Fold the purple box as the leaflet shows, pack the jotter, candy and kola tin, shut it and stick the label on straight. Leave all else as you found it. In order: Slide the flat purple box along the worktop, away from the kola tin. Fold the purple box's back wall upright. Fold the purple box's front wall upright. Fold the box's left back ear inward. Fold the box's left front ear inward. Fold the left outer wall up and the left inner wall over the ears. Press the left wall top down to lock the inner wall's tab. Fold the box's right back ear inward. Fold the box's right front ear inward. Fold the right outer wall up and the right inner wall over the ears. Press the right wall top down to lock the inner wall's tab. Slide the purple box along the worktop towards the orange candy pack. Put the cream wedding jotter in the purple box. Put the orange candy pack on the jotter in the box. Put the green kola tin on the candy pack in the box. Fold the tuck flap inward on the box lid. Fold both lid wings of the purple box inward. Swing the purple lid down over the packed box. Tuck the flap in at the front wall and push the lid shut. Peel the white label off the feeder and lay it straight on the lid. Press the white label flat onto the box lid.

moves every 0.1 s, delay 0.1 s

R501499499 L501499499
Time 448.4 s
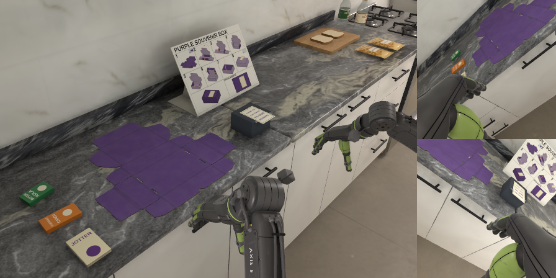C534 R595680486499600500432500573096t515488623i521606624m504606625r487607622l472604602e677671468 L507664396501600500568499427096t515512623i521394624m504394625r487393622l472396602e528659316

R501497499 L501497499
R501492500e500493500 L501492499e500493501
R501485500e500486500 L501485500e500486500
R501479499e500481500 L501479500e500480500
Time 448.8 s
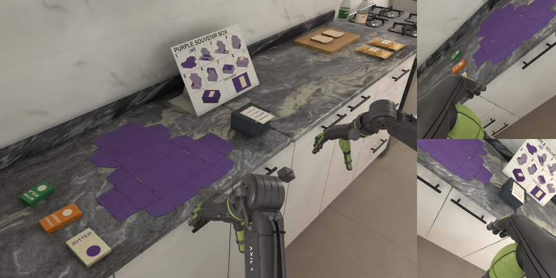C534 R595678486500600500432500573096t515488623i521606624m504606625r487607622l472604602e677670468 L507662396501600500568499427096t515512623i521394624m504394625r487393622l472396602e528658316

R501475499e498478500 L501475499e500478502
R501472499e498476499 L501472499e501476502
R501475500e499477499 L501475499e501477502
R501480499e499481500 L501480499e500481501
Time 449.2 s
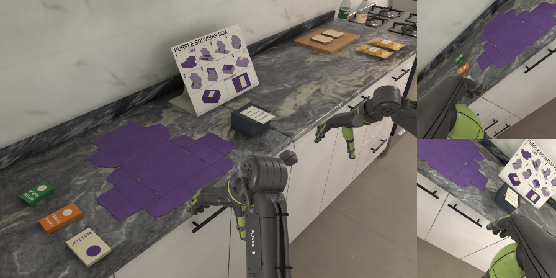C534 R595667486499600500432500573096t515488623i521606624m504606625r487607622l472604602e677661468 L507651396501600500568499427096t515512623i521394624m504394625r487393622l472396602e528648316

R501480499e499481500 L501480500e500481501
R500480499e500481500 L501480500e500481500
R501480499e500481500 L501479499e500481500
R501480499e499481500 L501480499e500481500
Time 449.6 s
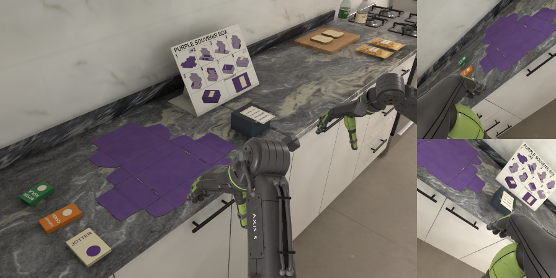C534 R595659486500600500432500573096t515488623i521606624m504606625r487607622l472604602e677652468 L507643396501600500568499427096t515512623i521394624m504394625r487393622l472396602e528640317

R501479499e499481500 L501480499e500481501
R501480499e499481500 L501480499e499481501
R501479499e500480500 L501479499e499480500
R501478500e500478500 L501478499e500478500
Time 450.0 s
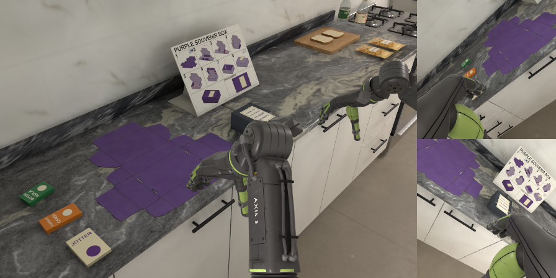C534 R595651486500600500432500573096t515488623i521606624m504606625r487607622l472604602e677644468 L507634396501600500568499427096t515512623i521394624m504394625r487393622l472396602e528632317

R501479500e500480500 L501479499e500480500
R501484499e501483501 L501484499e499483499
R501492499e501490501 L501491499e498490499
hold
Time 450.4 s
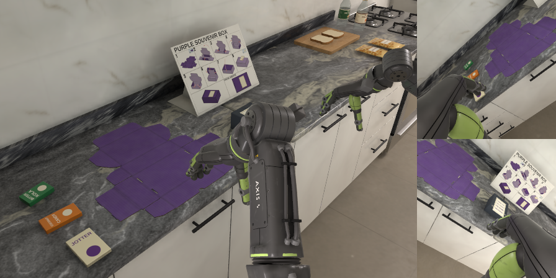C534 R595643486499600500432500573096t515488623i521606624m504606625r487607622l472604602e677635468 L507627396501600500568499427096t515512623i521394624m504394625r487393622l472396602e528623316

hold
hold
hold
L502498499
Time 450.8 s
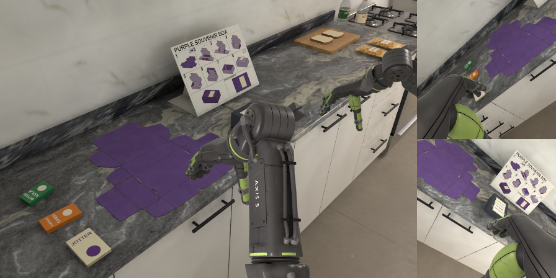C534 R595643486500600500432500573096t515488623i521606624m504606625r487607622l472604602e677634468 L507627396501600500568499427096t515512623i521394624m504394625r487393622l472396602e528622316

R501498499 B502500499
B507502498
B515504496
B523506495
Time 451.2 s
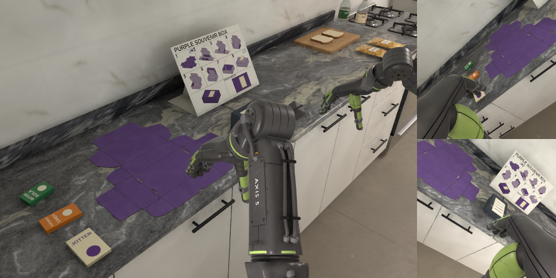C534 R594643487499600500432499574096t515488623i521606624m504606625r487607622l472604602e677634469 L507626397501600500568500427096t515512623i521394624m504394625r487393622l472396602e526622317

B530507493
B536508491
B542510489
L501499500 B547511488
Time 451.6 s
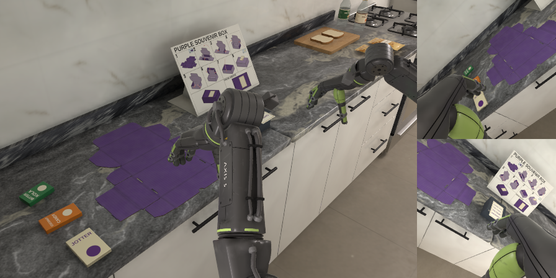C534 R585643496500600500434500575096t515488623i521606624m504606625r487607622l472604602e669634475 L496627408501600500566499425096t515512623i521394624m504394625r487393622l472396602e516622326

B551512487
B554513486
B557513485
B558513485
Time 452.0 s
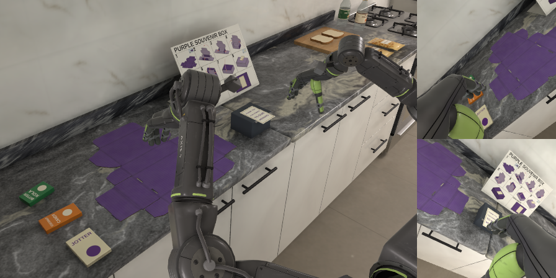C534 R572643511500600500437500578096t515488623i521606624m504606625r487607622l472604602e655634486 L479627427501600500563499423096t515512623i521394624m504394625r487393622l472396602e497622344

B558514485
B557514486
B555513486
B552512487
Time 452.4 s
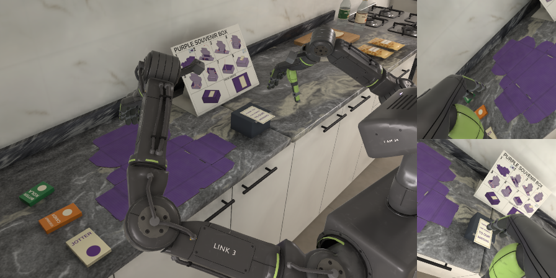C534 R558643529500600500441500581096t515488623i521606624m504606625r487607622l472604602e641634500 L462627449501600499560499420096t515512623i521394624m504394625r487393622l472396602e475622365

B549511487
B544510489
B539509490
B532508492
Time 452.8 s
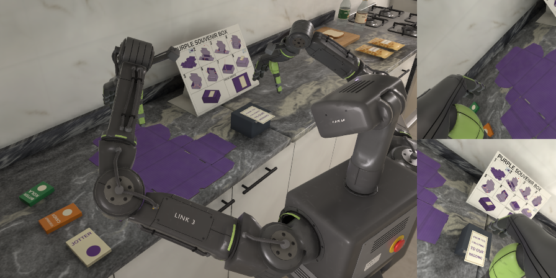C534 R548643544500600500444500583096t515488623i521606624m504606625r487607622l472604602e629634513 L448627468501600499557499418096t515512623i521394624m504394625r487393622l472396602e458622383

B526506493
B518505495
B511503497
hold
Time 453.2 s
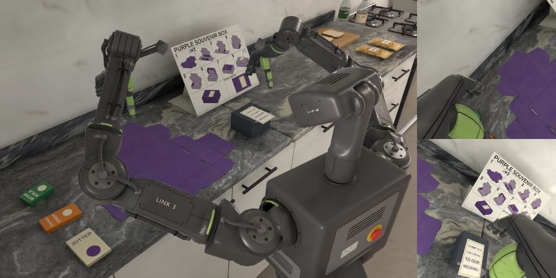C534 R543643551500600500445500584096t515488623i521606624m504606625r487607622l472604602e622634520 L442627477501600499555499417096t515512623i521394624m504394625r487393622l472396602e449622393

hold
hold
hold
hold
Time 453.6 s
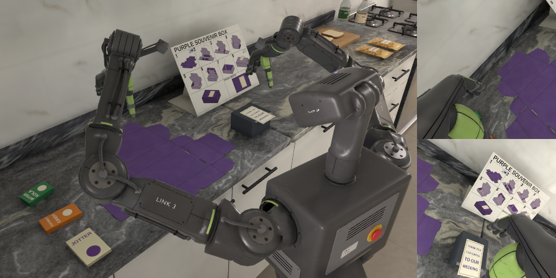C534 R543643551499600500445499584096t515488623i521606624m504606625r487607622l472604602e622634520 L442627476501600500555499417096t515512623i521394624m504394625r487393622l472396602e448622394

hold
hold
hold
hold
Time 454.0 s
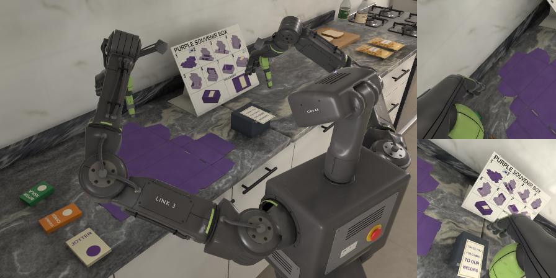C534 R543643552500600500445500584096t515488623i521606624m504606625r487607622l472604602e621634520 L442627477501600499555499417096t515512623i521394624m504394625r487393622l472396602e449622395

hold
R488513499499498499500 L496518498499498499500
R475528499498496498500 L491538497498496499500
R469535498497495498500 L488548497498495498500
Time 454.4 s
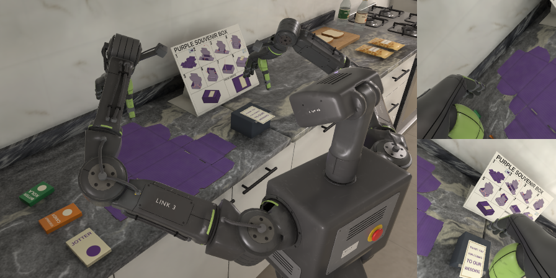C534 R540647551500600499444501583096t515488623i521606624m504606625r487607622l472604602e620635521 L441632476502600499557498418096t515512623i521394624m504394625r487393622l472396602e448624394

R469533498498495498500 L488546496498495498500
R471533498498495498500 L490545495498496498500
R472532497498495498500 L491544496498496498500e495518489
R472532498498495499500 L491545496498495498500e496516490
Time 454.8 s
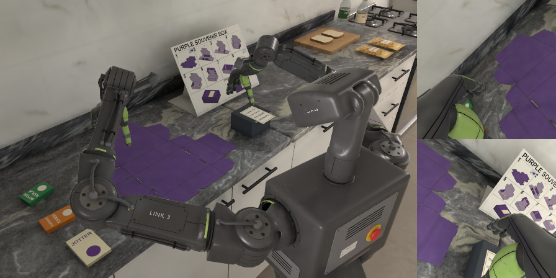C534 R526662551504600495438506578096t515488623i521606624m504606625r487607622l472604602e611641522 L436653475505600496562494422096t515512623i521394624m504394625r487393622l472396602e444634389

R471533498498496499500 L491545496497495499500e497515493
R471534499498496498500 L490545497497495498500
R471533499498495498500 L490545497498496498500
R471532498498495499500 L490545496498496498500
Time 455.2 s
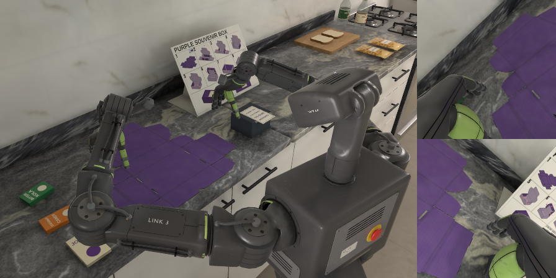C534 R513677550508599492433511573096t515488623i521606624m504606625r487607622l472604602e600647521 L432673474508599492568489427096t515512623i521394624m504394625r487393622l472396602e443640385

R473530498498496499500e473511494 L492542496498496499500
R484518499e483505496 L495525497499497500500
R496505499500499500500 L499507499
hold
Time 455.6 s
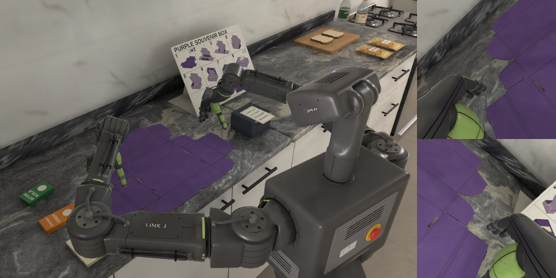C534 R504687550510599490430514570096t515488623i521606624m504606625r487607622l472604602e590651519 L428687472510599490571486431096t515512623i521394624m504394625r487393622l472396602e442646383

R503498500 L503497500500500500500
L502498500
R500501500 L500501500
R498512500 L498512501
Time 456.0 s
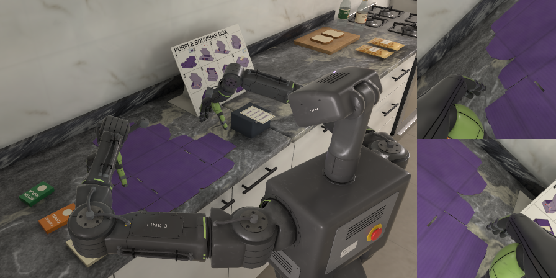C534 R504687550510599490429514569096t515488623i521606624m504606625r487607622l472604602e590651519 L428687472510599490571486431096t515512623i521394624m504394625r487393622l472396602e442646383

R496524501 L496524501
R495529502 L496529501
R495527502 L496527501
R498522501 L498521501
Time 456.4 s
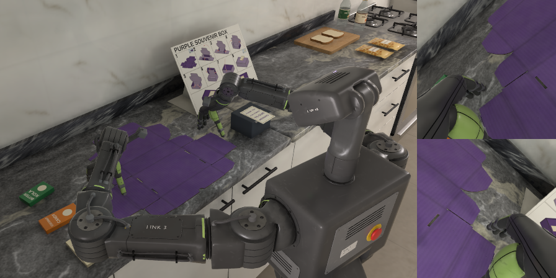C534 R502697551510599490429514569096t515488623i521606624m504606625r487607622l472604602e588655519 L426697473510599490571486431096t515512623i521394624m504394625r487393622l472396602e442650383

R500517500 L500515500
R501513499 L501512500
R502510499 L501510500
R502506499 L501506500
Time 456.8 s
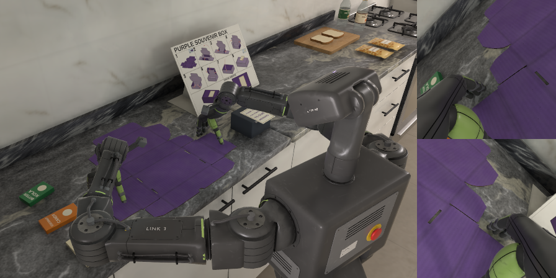C534 R501704551510599490429514569096t515488623i521606624m504606625r487607622l472604602e587659518 L426705473510599490571486431096t515512623i521394624m504394625r487393622l472396602e442653383

R502505499
hold
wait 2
L501501500
Rm501502501 L501503500
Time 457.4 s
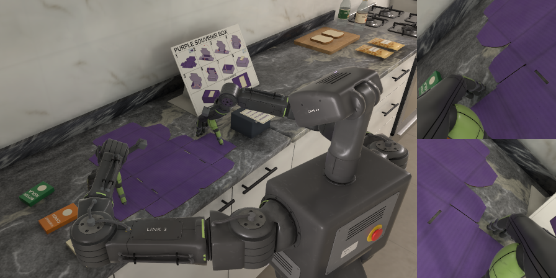C534 R501704551509599492429512570096t515488623i521606624m504605625r487607622l472604602e588660518 L426706473510599490571486431096t515512623i521394624m504394625r487393622l472396602e442653384

Lm500499500
hold
hold
R505502497 L505501496m500498500
R509500493 L510500492
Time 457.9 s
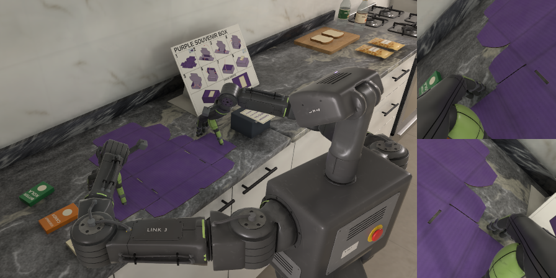C534 R501704551509599492429512570096t515488623i521606624m504606625r487607622l472604602e588660518 L426706473509599491571487431096t515512623i521394624m504395625r487393622l472396602e442654384

R516500486e516499505 L516500485e499497487
R522500480e524501506 L521500480m501503502e500496482
R526500477m500495501e524501506 L525500477499499499500m501504502
R525501476 L525500477m500505502
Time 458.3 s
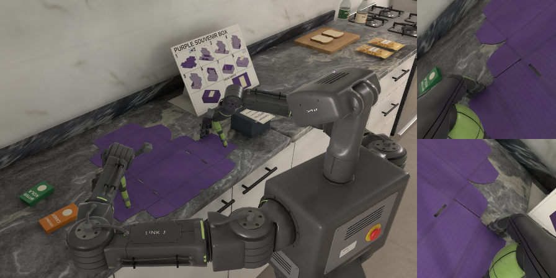C534 R506704546509599491429512570096t515488623i521606624m505611625r487607622l472604602e595660520 L431706468509599491571487430096t515512623i521393624m504390624r487393622l472396602e442653378

R524501477m500494501 L524500477m500506501
R524501478 L523501478m500506501
R524501478m500494501 L523501478m500506501
R524501478 L524501478
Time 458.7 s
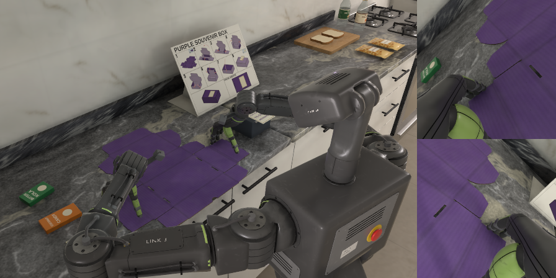C534 R515704537509599492429512570096t515488623i521606624m504608625r487607622l472604602e605661522 L440706459509599491571487431096t515512623i521394624m504392625r487393622l472396602e443652370

R524501478 L524501477m500506501
R524501479m499495501 L523501478
R520501482 L520501482
R515501487 L515501487
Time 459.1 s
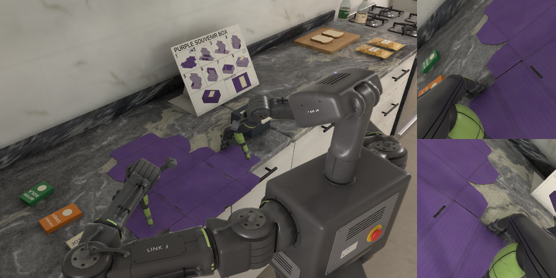C534 R525704528509599492429512570096t515488623i521605624m504607625r487607622l472604602e614662522 L449705450509599491571487431096t515512623i521394624m504394625r487393622l472396602e445653362

R507498494e503497500 L507498494
R501493500m500497501e498493501 L501493499m500504500
R498480503e495487502 L498480502
R498470503m500502500 L498469503m500498500
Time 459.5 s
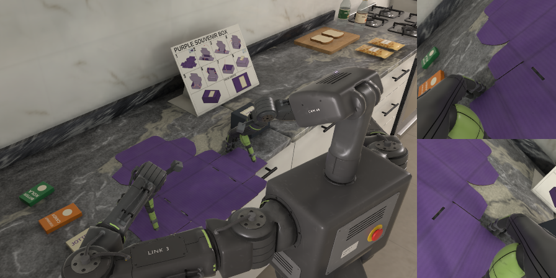C534 R528703525509599491429513569096t515488623i521606624m504603626r487607622l472604602e617661522 L452704447510599490571486431096t515512623i521394624m504397626r487393622l472396602e445652360

R499475502m500503499 L499475501m500496500
Rm500503499 L501490500
hold
hold
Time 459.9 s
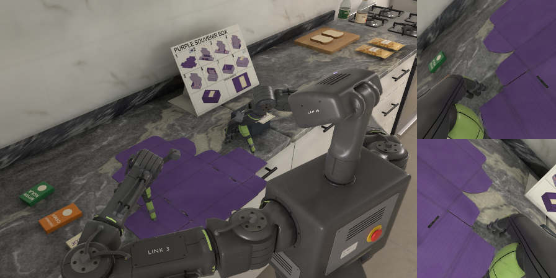C534 R527695526510599490429514569096t515488623i521606624m504605626r487607622l472604602e615657522 L451696448510599490571486431096t515512623i521394624m504395626r487393622l472396602e445651361

hold
R501499499
hold
R502498499 L502498499
hold
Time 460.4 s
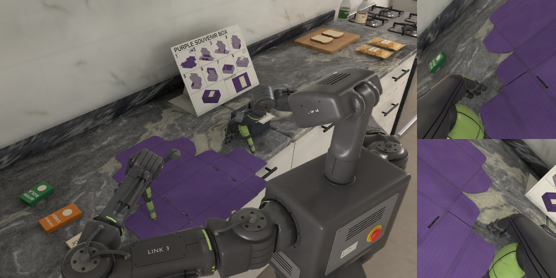C534 R527695526510599490429514569096t515488623i521606624m504606625r487607622l472604602e615657522 L452696448510599490571486431096t515512623i521394624m504394626r487393622l472396602e445651361

L501498500
hold
hold
R509494481500492501500 L491497505506509501500
R518490463501484502500 L479495510511518503500
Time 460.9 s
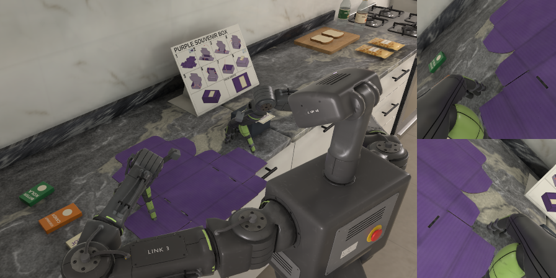C534 R527695526510599490429514569096t515488623i521606624m504606625r487607622l472604602e615657522 L452696448510599490571486431096t515512623i521394624m504394626r487393622l472396602e445651361

R522488455501480503500 L474493510514521504500
R521488455501480502500 L474493511514521504500
R519489456501480502500 L473494512514521503500
R516489457500479502500 L472495512514521503500
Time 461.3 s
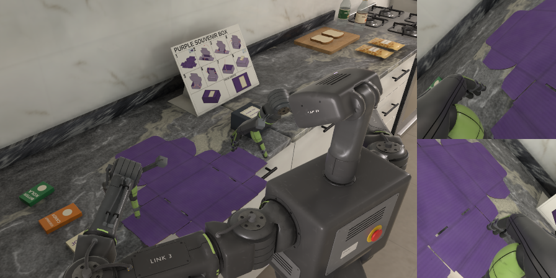C534 R535690509509599495413510549096t515488623i521606624m504606625r487607622l472604602e624657522 L441694453506600506549502413096t515512623i521394624m504394626r487393622l472396602e448651353

R512491457500478502500e506495499 L472495512514521504500
R508492457500477503500 L473494512514521504500
R502494458499475503500 L473494512514521504500
R498496458499474503500 L472494512514520504500
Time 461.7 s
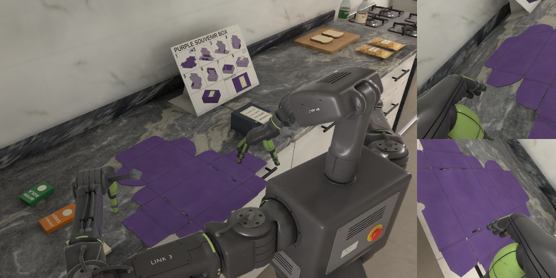C534 R539687491506600499402506520096t515488623i521606624m504606625r487607622l472604602e627655521 L429692460506597523520522404096t515512623i521394624m504394626r487393622l472396602e448652352

R493496459499473503500 L472494512515520504500
R490498459499473503500 L473494512514521503500
R489498460499473503500 L473494513514522504500
R490498463499474503500 L475493513514520504500
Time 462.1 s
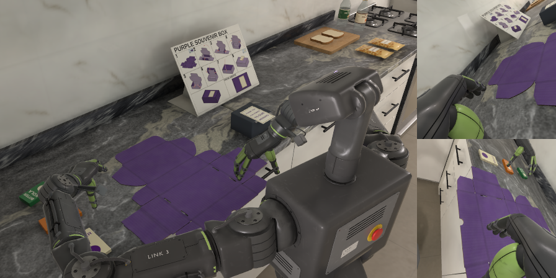C534 R536685473502600500402502480096t515488623i521606624m504606625r487607622l472604602e618657522 L417690466512591540490541410096t515512623i521394624m504394626r487393622l472396602e445656361

R494498477499484502500 L485496508509512503500
L496498502503504501500
R503499499500499500500
hold
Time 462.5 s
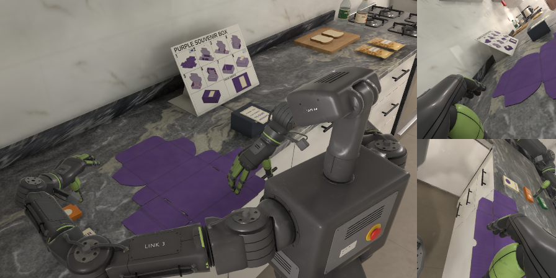C534 R532685463500600500410500457096t515488623i521606624m504606625r487607622l472604602e609658522 L410689470518585549472552420096t515512623i521394624m504394626r487393622l472396602e443660374

hold
hold
hold
R501500500
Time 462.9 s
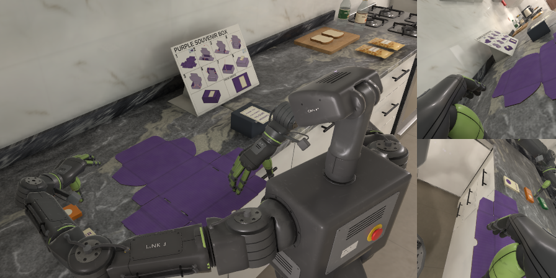C534 R533685463500600500410500456096t515488623i521606624m504606625r487607622l472604602e609658522 L410689469517585549472552419096t515512623i521394624m504394626r487393622l472396602e443660374

R501500500
hold
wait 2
Lt517491502i501493497m500496499
Lt548461497i502480490m500487497r499492498l499498499
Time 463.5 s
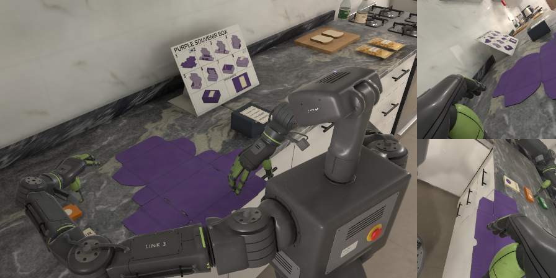C534 R532685463500600500410500456096t515488623i521606624m504606625r487607622l472604602e609658522 L410689469517585549472552419096t515512623i521394624m504394626r487393622l472396602e443660373

Lt559431480i504471482m500473492r498479491l496494496
Lt538412460i505469476m500464484r496474486l492488490
Lt496419454m500473485r496474481l491486488
Lt478449470i502491490m500484489r497483486l492487487
